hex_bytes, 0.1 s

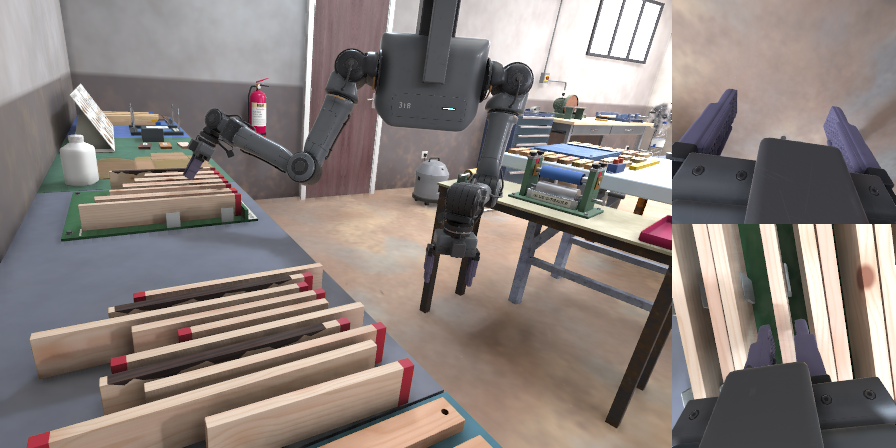R -482 363 1344, -45 87 -23, -47 -1 88, 24. L 317 463 891, 0 100 0, -100 0 7, 94. Base. Camera 489, 3 35 93, 100 -7 0

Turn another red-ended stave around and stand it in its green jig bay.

7F16C77F2800800800BE2800800800800800800000800800800
